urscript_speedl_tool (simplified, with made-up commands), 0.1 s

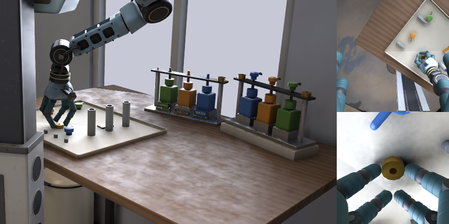R -322 454 1411, -10 99 12, -75 0 -66, 26, tips 19 -21 131, 19 21 131, -19 9 131, -19 -9 131. L -473 26 1594, 0 100 0, 100 0 -9, 112, tips 19 66 131, 19 -66 131, -19 -66 131, -19 66 131. Base. Camera 478, 2 28 96, 100 -6 0

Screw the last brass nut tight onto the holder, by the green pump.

right: speedl(in_tool([0.000, 0.000, 0.000, 0.00, 0.00, 0.00]), a=5)
right: rq_move(196)
right: set_thumb([0.000, 0.000, 0.000])
right: set_index([0.000, 0.000, 0.000])
right: set_middle([0.000, 0.000, 0.000])
right: set_ring([0.000, 0.011, 0.000])
left: speedl(in_tool([0.000, 0.000, 0.000, 0.00, 0.00, 0.00]), a=5)
left: rq_move(0)
left: set_thumb([0.000, 0.000, 0.000])
left: set_index([0.000, 0.000, 0.000])
left: set_middle([0.000, 0.000, 0.000])
left: set_ring([0.000, 0.000, 0.000])
set_base([0.000, 0.000, 0.00])
